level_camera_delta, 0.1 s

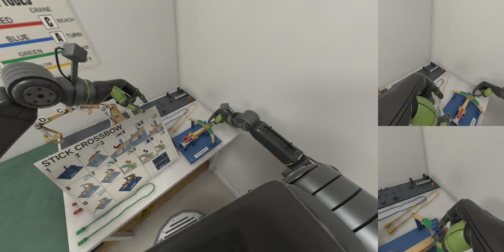R 112 492 459, -61 79 11, 17 -1 99, 3, tips 16 33 125, 16 58 126, 7 45 63, -10 43 56, -22 42 51. L -153 263 322, 66 75 4, 7 -1 -100, 19, tips 15 -23 124, 15 -71 126, 6 -43 74, -10 -40 66, -21 -39 60. Base. Head -24 49. Camera 626, 0 75 66, 100 0 0

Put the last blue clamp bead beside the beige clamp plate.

R500502500500500500497t501510497i502491497m500500500r500500500l500500500 L500500500t501500500i500500500m500500500l499500499 B500500500
